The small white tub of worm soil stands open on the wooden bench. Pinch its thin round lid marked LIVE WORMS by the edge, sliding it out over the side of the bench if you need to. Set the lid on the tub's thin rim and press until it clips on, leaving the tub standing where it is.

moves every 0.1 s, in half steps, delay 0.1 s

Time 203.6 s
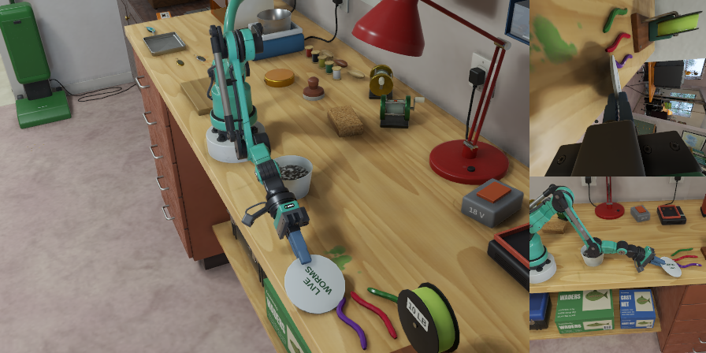C533 R506676448531549419517413454002

R515488511500508500500
R527478524500516500500
R539468538500524500500
R543460554498530501500
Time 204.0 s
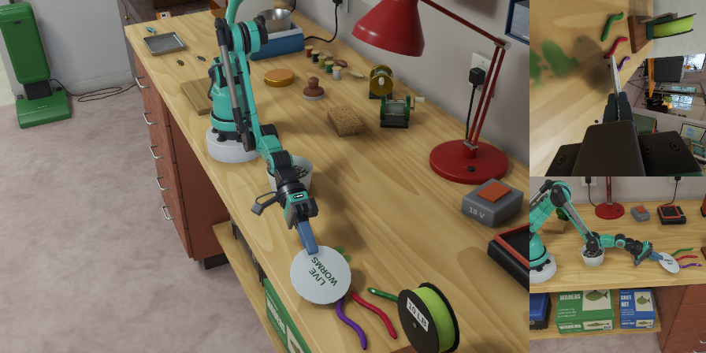C533 R510673452523550416513413452002

R541456570498534501500
R533456584497536499500
R522460588497536499500
R510466595497536499500
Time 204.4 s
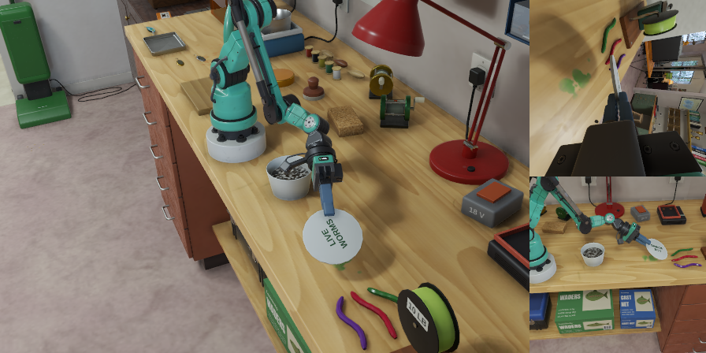C533 R518664468502549413502413451003

R503474600498536501500
R495482601500536500500
R487488602500534500500
R479494603500532500500
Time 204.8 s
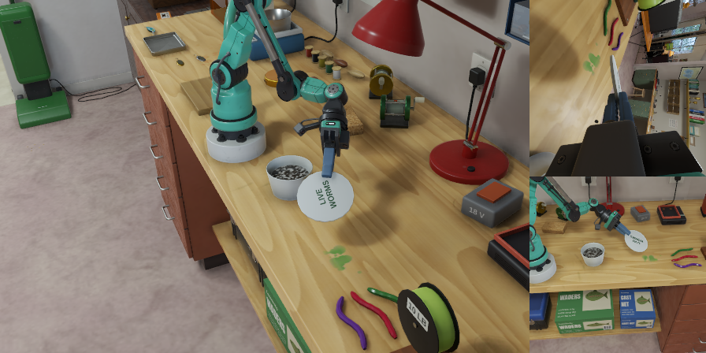C533 R518658490479547415489412454003

R474498603500532500500
R469502601500532500500
R464506598502530499500
R464506588502526499500
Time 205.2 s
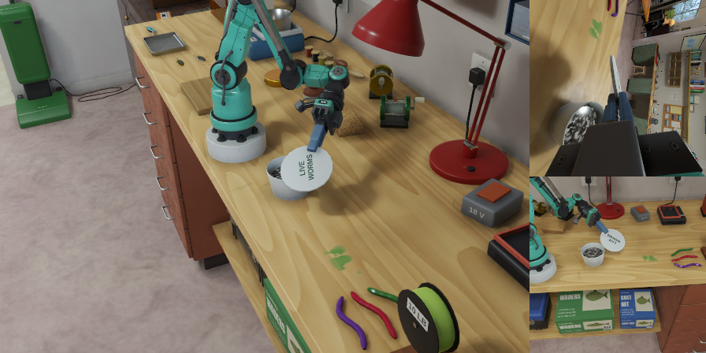C533 R512657512460547421479411459003

R469506573503522501500
R478506552503516501500
R486504529501510502500
R493502514
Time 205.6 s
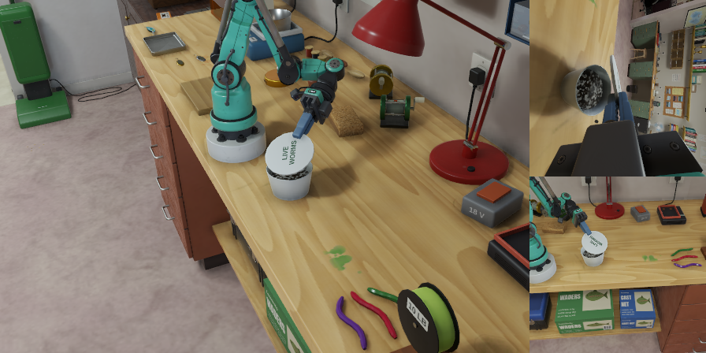C533 R506658526450547427473412462003

R498502505502502499500
hold
hold
hold
hold
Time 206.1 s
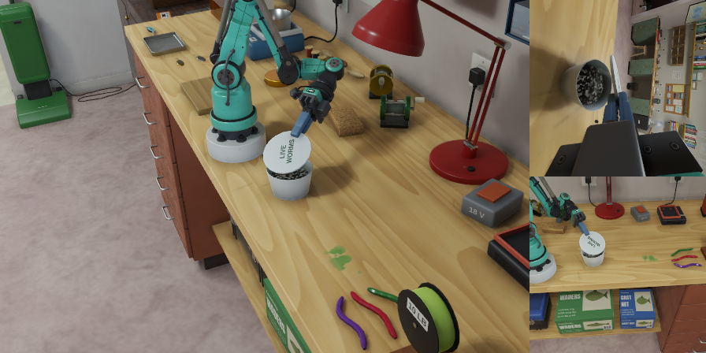C533 R505658527448547428472412462003

hold
R500510500500500500509
R500518500
R500520500502500499500
R503520501505500496500
R504520505512500491509
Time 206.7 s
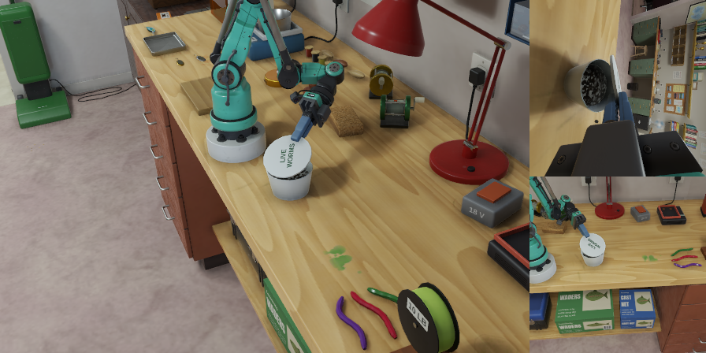C533 R505661527449547429472412461003

R506520509518500486509
R506522509522500485509
R507522508522500485509
R506520509521500483509
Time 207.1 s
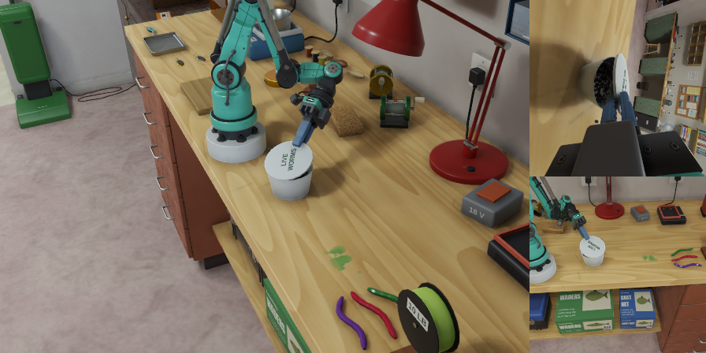C533 R506666529454561436465421451008

R505520507523500482509
R505516507524500484509
R504512505522500485509
R501510504521500483509
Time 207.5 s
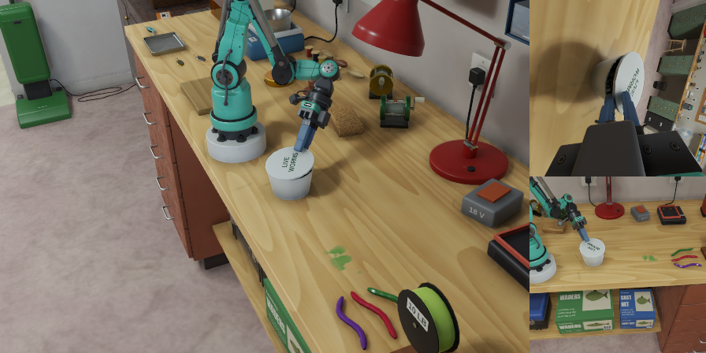C533 R508670530462575447456434439012

R501506504521500483509
R503504503518500486509
R503504501513500490509
R500504500507500495509
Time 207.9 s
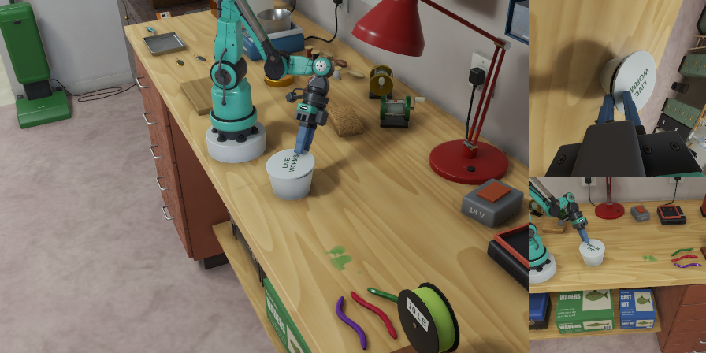C533 R508671531469585457450447431014

R500502500502500499509
hold
hold
hold
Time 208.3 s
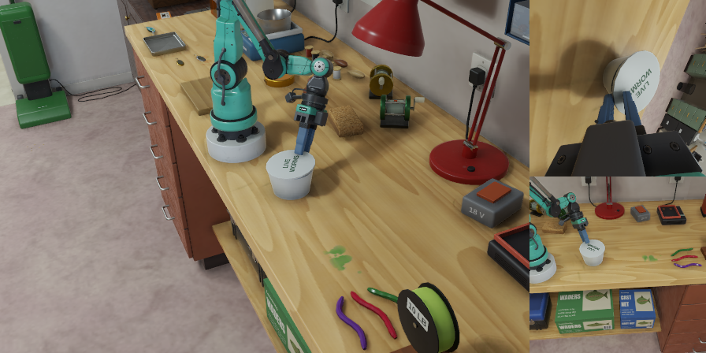C533 R508671531471587459449450430014

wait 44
R501502502504500499500
R501502502507500495500
R501504502509500494509
R500506500507500495509
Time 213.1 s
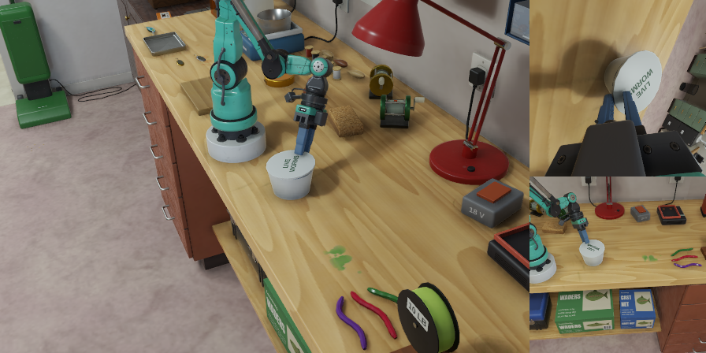C533 R508671531473588462448453428014

R500508500505500496497
R500508500
R500504500500500500500
hold
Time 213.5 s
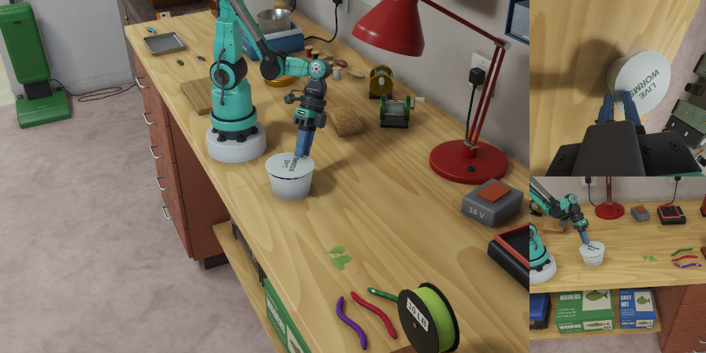C533 R508673531474590464448456427013

R500500500
hold
hold
R500502500500500500496
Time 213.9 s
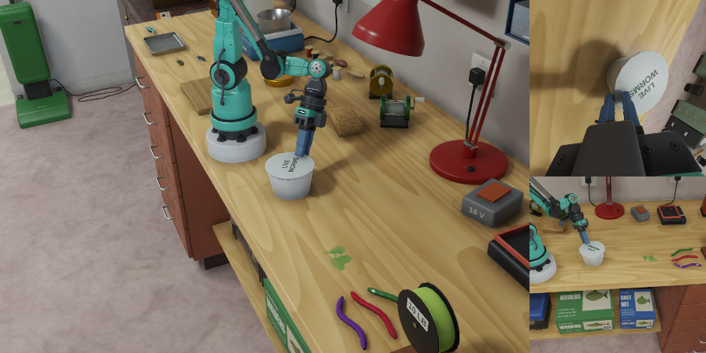C533 R508672531474590464448456427011

hold
hold
hold
hold
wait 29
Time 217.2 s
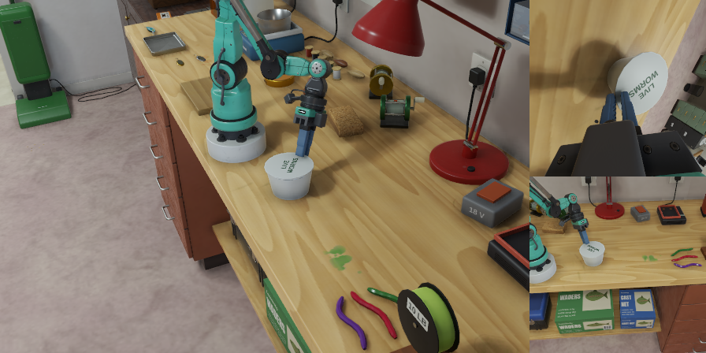C533 R508672531474590464448456427008

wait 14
R498504501
R498506501
R500508500
R500508500502500499506
R500510500
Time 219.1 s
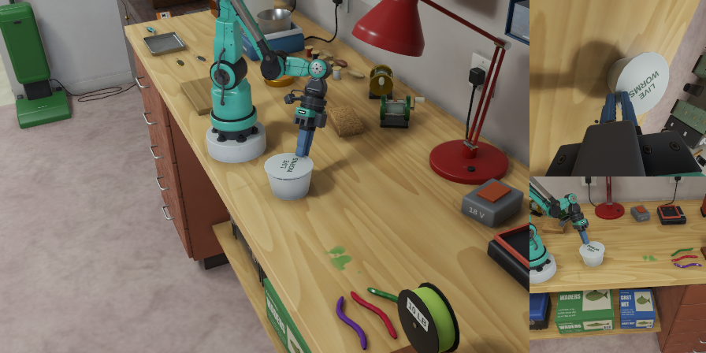C533 R508673531474589464448455427008

hold
hold
hold
hold
hold
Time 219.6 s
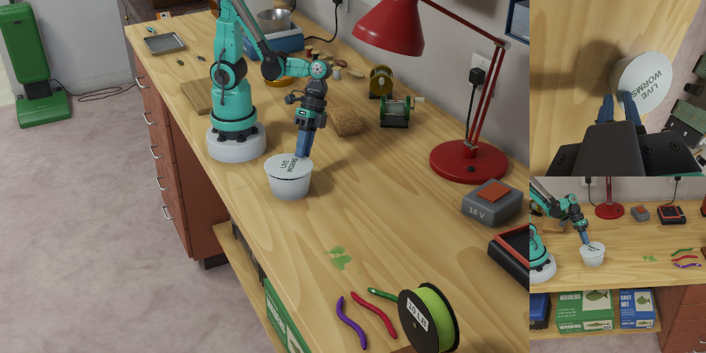C533 R509673531474590464448456427014

R500508500503500497500
R500508500505500496500
R500506500509500494500
R500506500512500491500
R500506500513500489500
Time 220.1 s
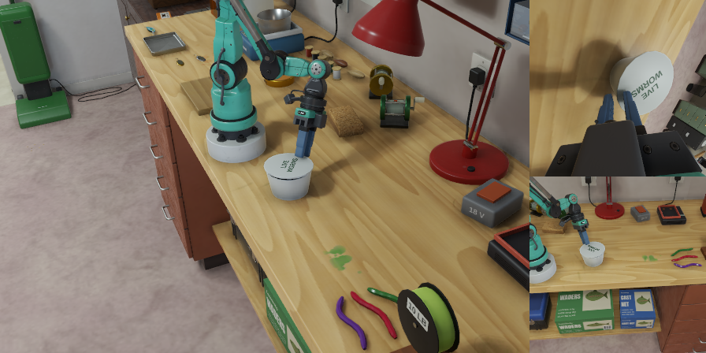C533 R509673532476591467447459426015

R500506500513500489500
R500506500513500490500
R500506500513500490500
R500506500513500490500
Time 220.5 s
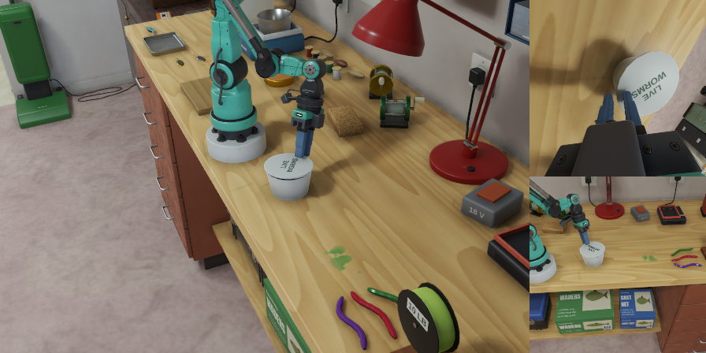C533 R509673532483596476444470422014

R497506499515500488500
R497506499515500488500
R500506500513500490500
R500506500513500490500
